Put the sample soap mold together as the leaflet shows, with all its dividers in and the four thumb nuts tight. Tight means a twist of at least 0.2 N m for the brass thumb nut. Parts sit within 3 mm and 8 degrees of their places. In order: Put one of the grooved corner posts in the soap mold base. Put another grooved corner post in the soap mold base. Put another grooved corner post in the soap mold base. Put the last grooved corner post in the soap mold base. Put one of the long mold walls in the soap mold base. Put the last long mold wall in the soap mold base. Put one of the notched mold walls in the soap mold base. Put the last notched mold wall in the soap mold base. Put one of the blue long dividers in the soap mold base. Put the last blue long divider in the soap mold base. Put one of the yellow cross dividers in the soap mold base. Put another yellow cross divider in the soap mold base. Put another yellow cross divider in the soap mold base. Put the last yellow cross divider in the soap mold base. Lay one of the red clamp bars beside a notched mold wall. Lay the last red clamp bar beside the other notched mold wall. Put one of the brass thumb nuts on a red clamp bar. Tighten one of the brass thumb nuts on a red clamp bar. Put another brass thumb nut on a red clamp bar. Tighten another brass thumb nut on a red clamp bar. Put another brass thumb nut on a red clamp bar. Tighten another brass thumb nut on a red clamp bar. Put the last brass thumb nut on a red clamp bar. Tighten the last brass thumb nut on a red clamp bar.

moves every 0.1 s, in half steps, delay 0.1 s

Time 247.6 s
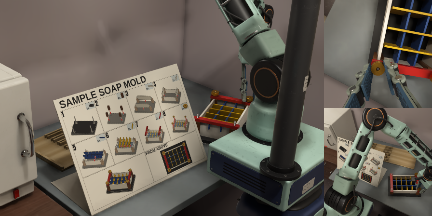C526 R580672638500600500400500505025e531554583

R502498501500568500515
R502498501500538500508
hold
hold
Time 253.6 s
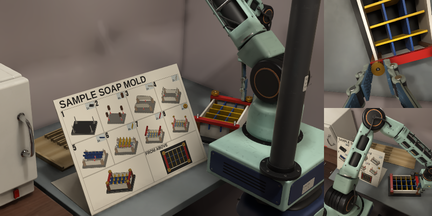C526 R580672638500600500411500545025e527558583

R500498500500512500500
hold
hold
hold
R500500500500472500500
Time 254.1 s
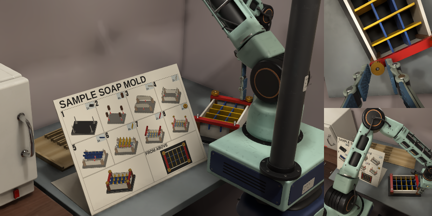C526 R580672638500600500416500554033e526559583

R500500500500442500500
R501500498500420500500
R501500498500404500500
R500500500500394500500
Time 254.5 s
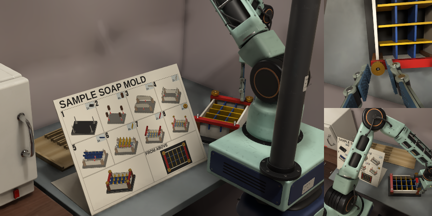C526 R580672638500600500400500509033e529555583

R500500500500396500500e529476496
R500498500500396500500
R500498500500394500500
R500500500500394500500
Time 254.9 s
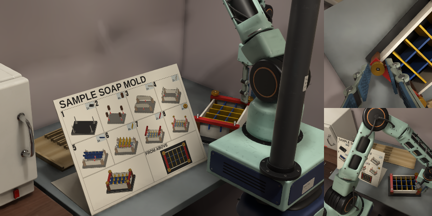C526 R580672638500600500425500434033e537550582

R500500500500396500500
R500500500500394500500
R500500500500396500500
R500500500500394500500
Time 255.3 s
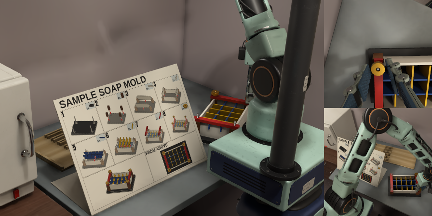C526 R580672638500600500495500400033e545544581

R500498500500394500500
R498498499499396502500
R500500500499394502500
R500500500500396500500
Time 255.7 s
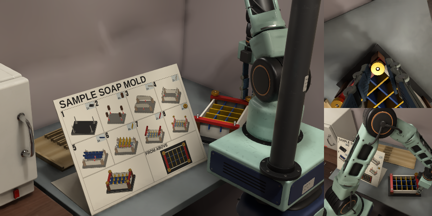C526 R580671638500600500570500428033e554541580

R500500500500396500500
R500500500500396500500
R500500500500394500500
R500500500500396500500
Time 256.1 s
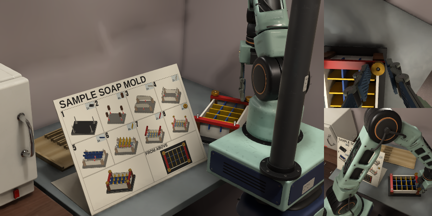C526 R580672638500600500600500500033e562539579

R500500500500398500500
R500500500500414500500
R500500500499434502488
R500500500499462502500
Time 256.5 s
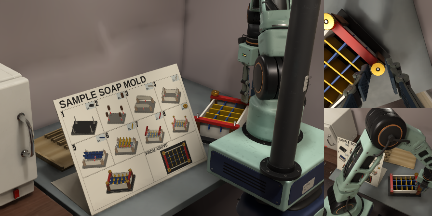C526 R580671638500600501576499565033e569537579

hold
hold
R500500500500500500492
hold
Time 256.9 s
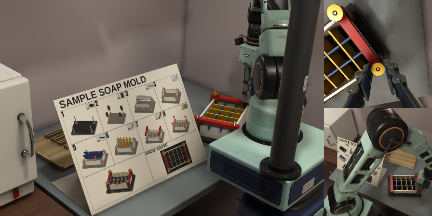C526 R580671638500600500568500573026e571537579

hold
R500500500500528500500
R500500500500558500500
R500500500501582498500
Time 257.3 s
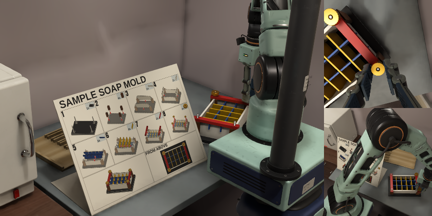C526 R580671638500600500578500562025e570537579

R500500500500596500500e459506503
R500500500500604500500
R500500500498606499500
R500500500498606499504
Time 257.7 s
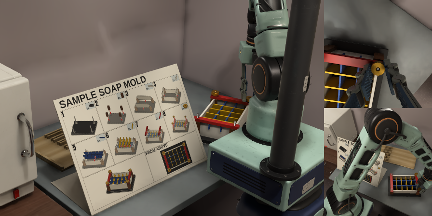C526 R580672638499600501600501494025e562538579

R500500500501604498500
R500500500501604498500
R500500500500604500500
R500500500498606499500
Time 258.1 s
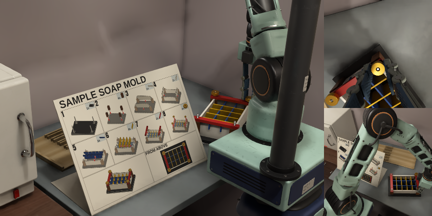C526 R580672638500600501565501424025e555540580

R500500500498606499500
R500500500500606500500
R500500500501606498500
R500500500501606498500
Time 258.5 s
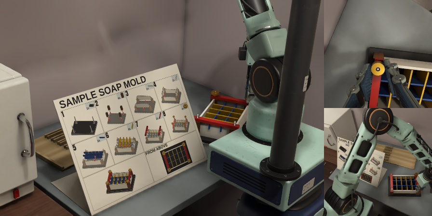C526 R580672638500600500489500401025e547544581

R500500500500606500500
R500500500500606500500
R500500500500604500500
R500500500500604500500
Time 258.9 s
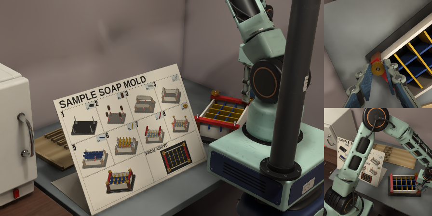C526 R580672638500600501420500440025e538548581

R500500500498606499500
R500500500498606499500e457536506
R500500500500602500500
R500500500500586500500
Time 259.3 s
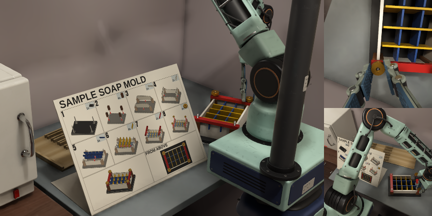C526 R580672638500600500401500516025e530555583

R500500500500566500514
R500500500500538500508
hold
hold
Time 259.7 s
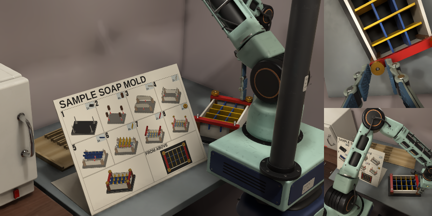C526 R580672638500600500416500555033e526559583

hold
hold
R500500500500472500500
R500500500500442500500
R500500500500420500500
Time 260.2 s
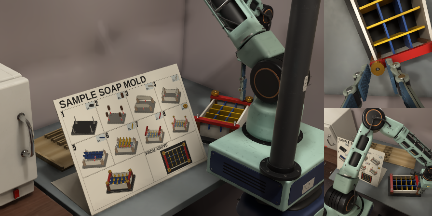C526 R580672638500600500409500541033e526558583

R500500500500404500500
R500500500500396500500e527474495
R501500498500394500500
R499500497500394500500
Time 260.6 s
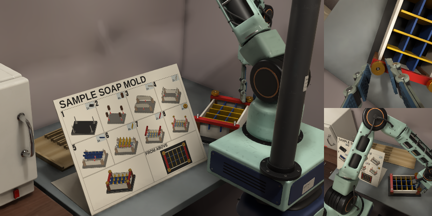C526 R580672638500600500405500469033e533553582

R500498500500396500500
R500498500500394500500
R500500500500394500500
R500500500500396500500
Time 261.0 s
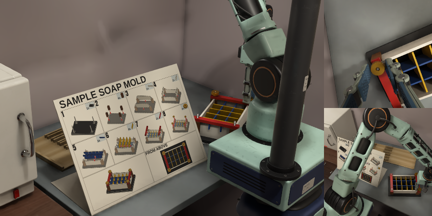C526 R580672638500600500457500410033e541547581

R500500500500396500500
R500500500500394500500
R500500500500394500500
R500498500500394500500
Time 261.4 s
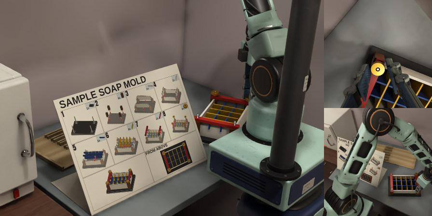C526 R580672638500600500535500406033e549543580

R500500500500394500500
R500500500500396500500
R500500500499396502500
R500500500499396502500
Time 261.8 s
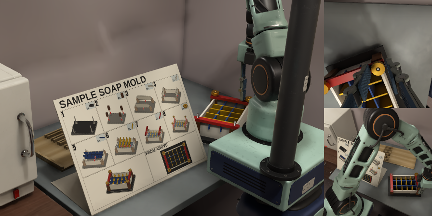C526 R580672638500600501592500462033e558539580

R500500500500396500500
R500500500500396500500
R500500500500400500500
R500500500500412500500
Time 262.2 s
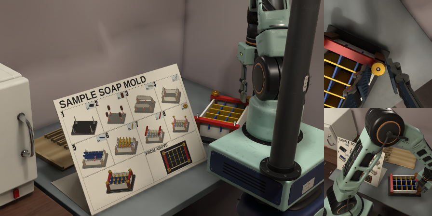C526 R580672638500600500592500539033e566538579

R500500500500432500482
R500500500500464500500
R500500500500488500500
hold
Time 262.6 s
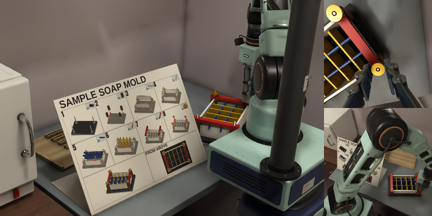C526 R580672638500600501568499573026e570537579

hold
hold
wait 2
R500500500500530500500
R500500500500562500500
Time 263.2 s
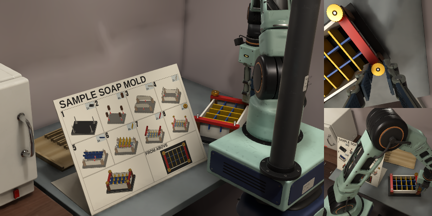C526 R580672638500600501568499573025e570537579

R500500500500586500500e465504504
R500500500500604500500
R498500499500612500500
R498500499500614500500
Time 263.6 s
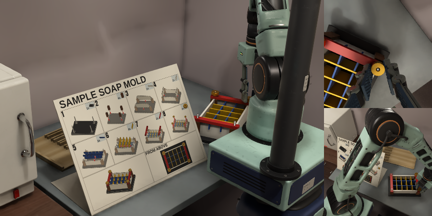C526 R580672638500600501598500520025e564538579

R498500499500614500500
R498500499500614500500
R498500499500614500500
R498500499500612500500
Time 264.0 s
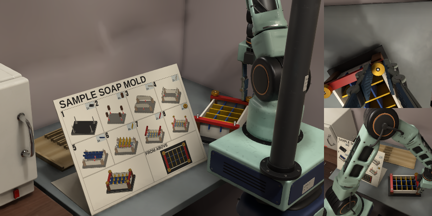C526 R580672638500600501578500437025e556540580

R498500499500612500500
R498500499500612500500
R498500499500614500500
R498500499500610500500
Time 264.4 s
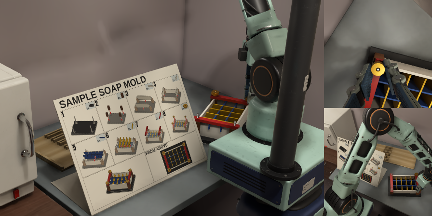C526 R580672638500600500503500400025e547543581

R498500499500594500500
R498500499500576500500
R498500499500564500500e470520503
R498500499500558500500
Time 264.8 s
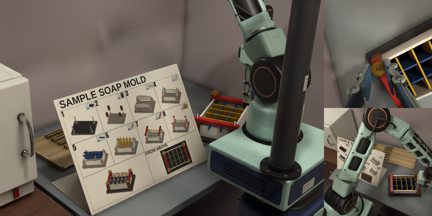C526 R580672638500600500436500424025e540547582

R499498502500558500500
R499498502500558500500
R499498502500558500500
R500498500500554500500
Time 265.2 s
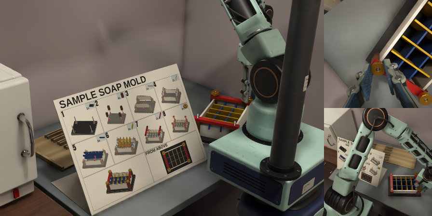C526 R580672638500600500409500459025e534551582

R500498500500540500500
R500498500500526500500
R500498500500522500500
R500500500500494500500
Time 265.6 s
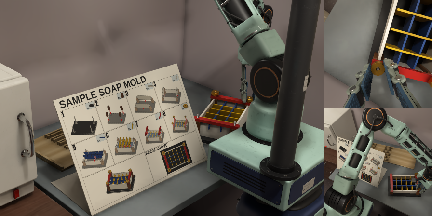C526 R580672638500600500401500489025e531554582

R500500500500484500500
hold
hold
hold
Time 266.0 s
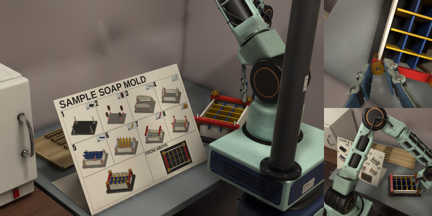C526 R580672638500600500401500486025e532553583

R501500498500528500500
R501500498500554500500
R501500498500542500500
hold
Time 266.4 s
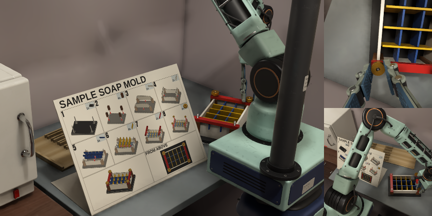C526 R580672638500600500400500509025e530555583

hold
R500500500500504500515
R500500500500504500511
hold
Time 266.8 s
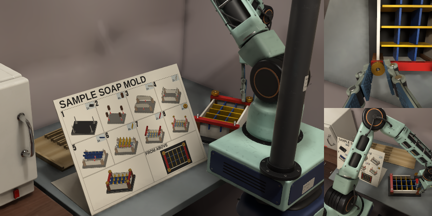C526 R580672638500600500401500512028e530555583

hold
R500496500
R500484500500498500500
R500472500500496500506
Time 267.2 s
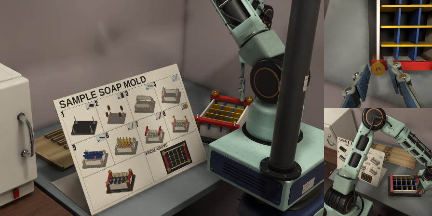C526 R580671638500600500401500513036e529555583

R496470500500492500500
R488476503500486500500
R470488508500468500500
R451498510498448499500
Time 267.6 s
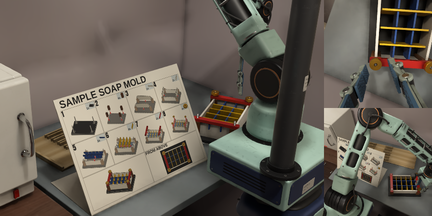C526 R578666638500600501400500503042e530552579

R429500515500426500500
R413500517500410500500
R405500513500402500500
R405500510500400500500e490490480
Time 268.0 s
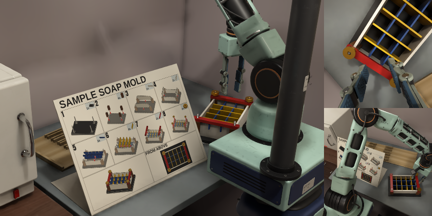C526 R561666641500600500416500446042e528549575

R404500506499400502500e491492481
R403500503499400502500
R404500497499402502500
R405500491499402502500
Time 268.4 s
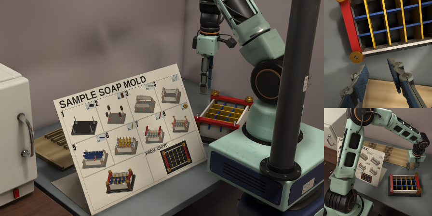C526 R540666642500600500477500403042e527547571

R404500488502400501500
R404500484502398501500
R407500476499400502500
R408500470499400502500
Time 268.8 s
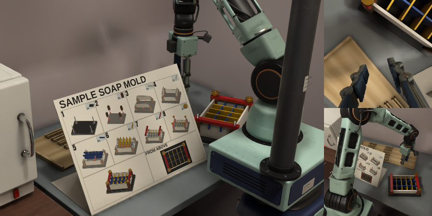C526 R519666639500600500552500415042e526545567

R410498466499400502500
R410500462499400502500
R416502458500402500500
R418500453500400500500
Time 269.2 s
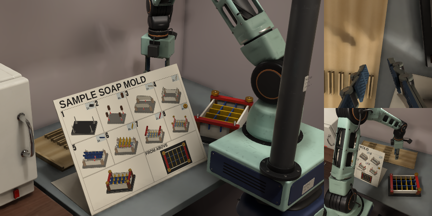C526 R499666631500600500597500475042e525544565

R420498445499400502500
R423500442499400502500
R427500439499400502500
R429500436499400502500e490498484
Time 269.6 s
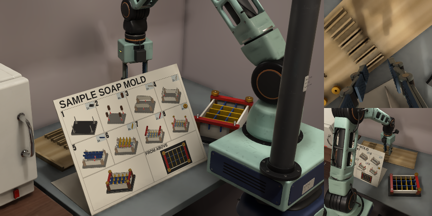C526 R482665618500600500587500550042e524543562

R432500433500400500500
R435506427500400500500
R438522425497400501500
R443542424497402501500
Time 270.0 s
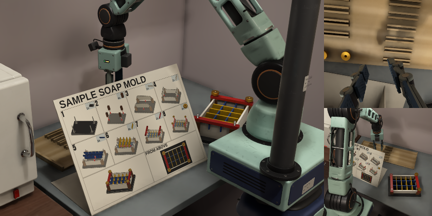C526 R467666603500600501527499596042e521543559

R448562432500410500500
R459572441500426500500
R473556459499450502500
R484536473499468502500
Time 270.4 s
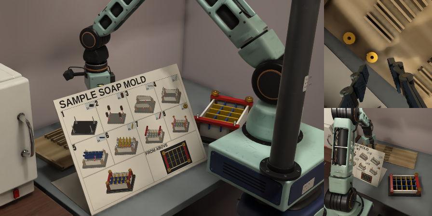C526 R456680589501600500466500594042e515550560

R493516488499484502500
hold
hold
hold
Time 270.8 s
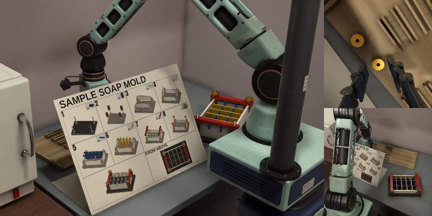C526 R455683586500600500456500590042e513552560

hold
hold
R502512501
R502524501
R500530500
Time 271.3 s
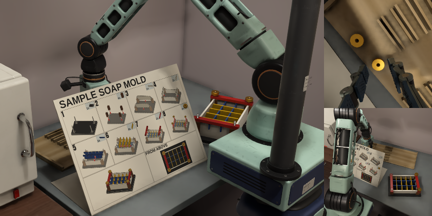C526 R455685586500600500456500590042e512553561

R500528500
R500516500
hold
R500500500
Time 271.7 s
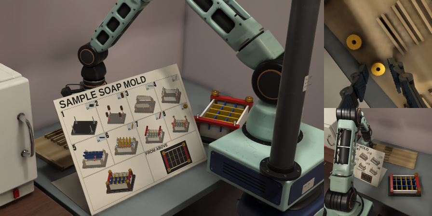C526 R455689586500600500456500590042e510556562

R500500500500500500473
hold
hold
hold
hold
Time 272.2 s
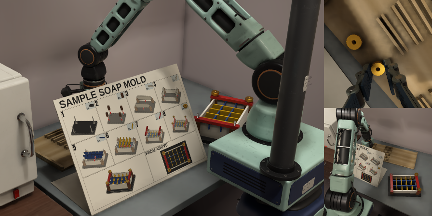C526 R455689586500600500456500590025e510556562

hold
hold
hold
R500482500
R502460501
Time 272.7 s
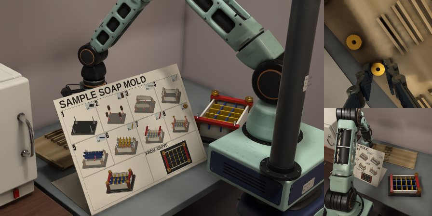C526 R455689586500600500456500590025e510556562

R509434509500496500500
R520414518500488500500
R543408540498474499500
R568418563498460499500
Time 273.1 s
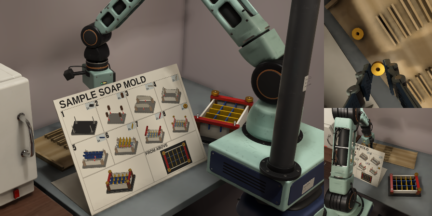C526 R458673589499600500450499587025e517548560

R585448577498450499500
R593476584500446500500
R595494580501446498500
R599498577501444498500
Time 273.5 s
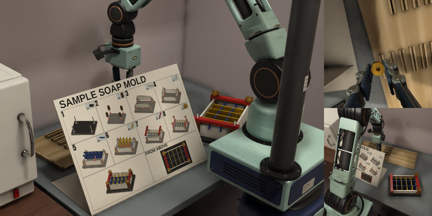C526 R477664607499600500422499562025e533540567

R604500571500444500500
R608500566500446500500
R614500553501446498500e561490515
R615500536501444498500e562486505
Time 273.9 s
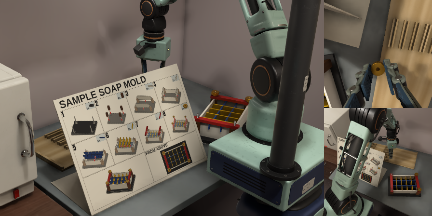C526 R501664622500600500403500524025e547538574

R618498507500444500500e567478489
R613498476500446500500
R591500437500446500500
R568500412499448497500
